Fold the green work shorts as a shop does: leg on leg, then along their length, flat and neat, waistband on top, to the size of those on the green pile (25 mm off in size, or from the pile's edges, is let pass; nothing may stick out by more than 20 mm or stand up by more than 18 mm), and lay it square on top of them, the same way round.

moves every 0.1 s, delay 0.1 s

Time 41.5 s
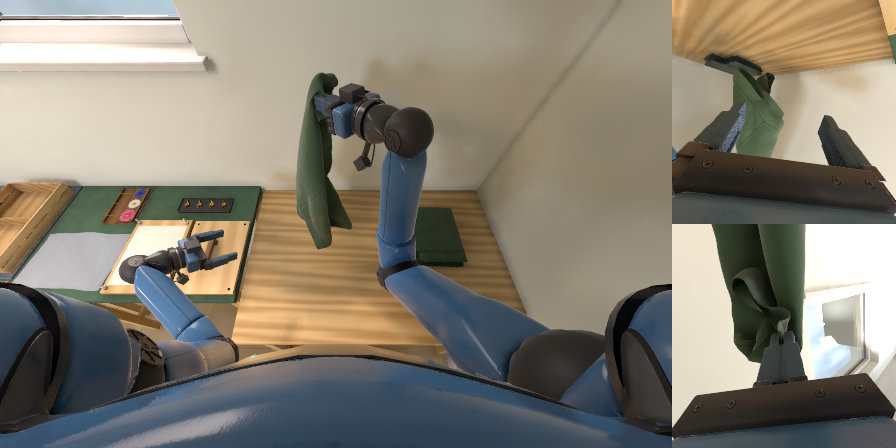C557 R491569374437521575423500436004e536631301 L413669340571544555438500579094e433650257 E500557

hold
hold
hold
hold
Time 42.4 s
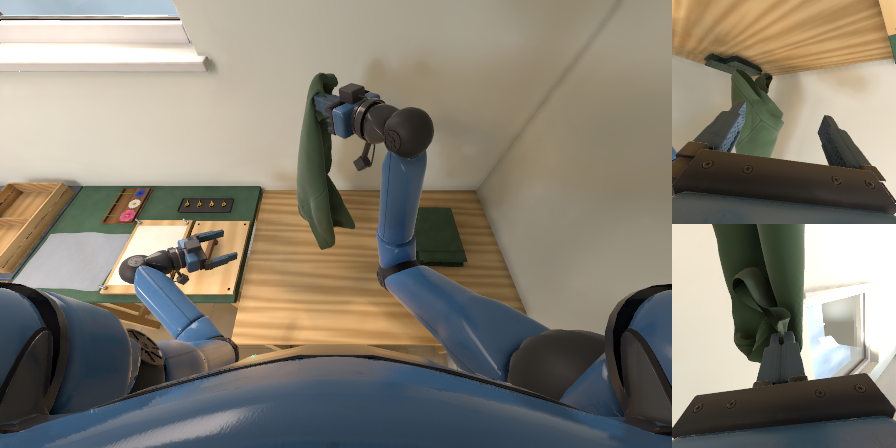C557 R491569374437521575423500436004e536631301 L413669340571544555438500579094e432650257 E500557

hold
hold
hold
hold
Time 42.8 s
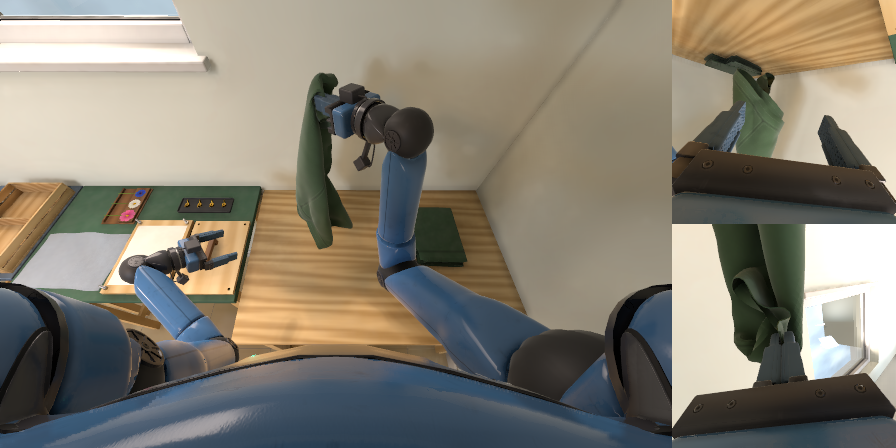C557 R491569374437521575423500436004e536631301 L413669340571544555438500579094e433650257 E500557

hold
hold
hold
L509504501499501496500
L519509503498502492500
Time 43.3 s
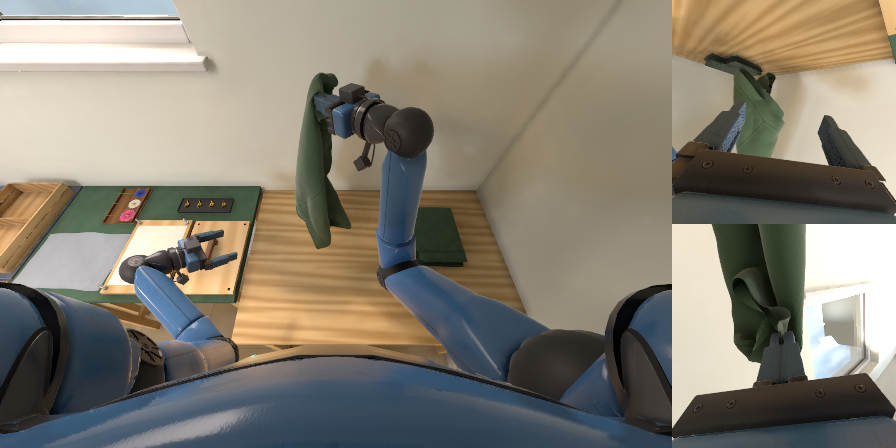C557 R491569374437521575423500436004e536631301 L414669341571544555439501579094e433650257 E500557

L525511504497503490500
L528512505496504489500
L530513505496504487500
L531514505496504486500
